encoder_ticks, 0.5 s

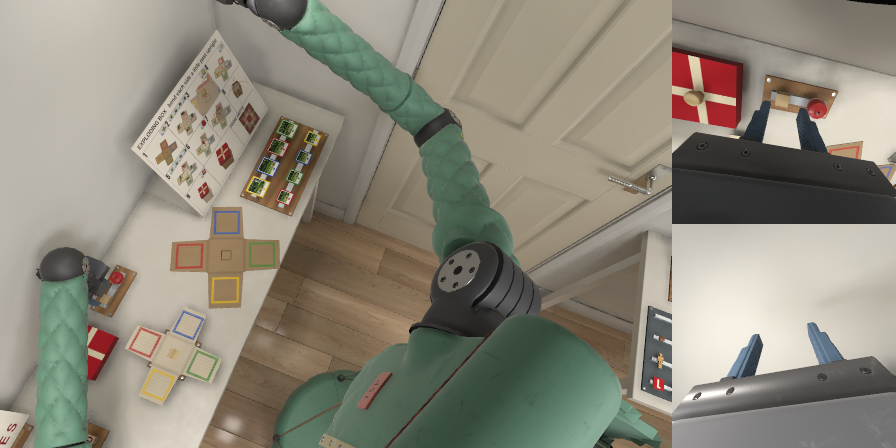R joints 29 54 0 118 30 -51 67, 821 -526 1451, 100 -1 -2, -2 -80 -60, 64. L joints 47 20 -61 86 49 -96 60, 799 16 873, 0 0 -100, 13 -99 0, 38. Torso joints 849. Base. Camera 270 60 2076, 9 -39 -92, -87 -48 12
2375,2668,2047,3390,2394,1470,2808,64,2587,2279,1355,3023,2608,961,2735,38,849,0,0,2048

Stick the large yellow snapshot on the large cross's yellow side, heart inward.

2400,2770,1889,3331,2596,1373,2627,64,2588,2277,1354,3020,2607,960,2734,38,849,0,0,2048
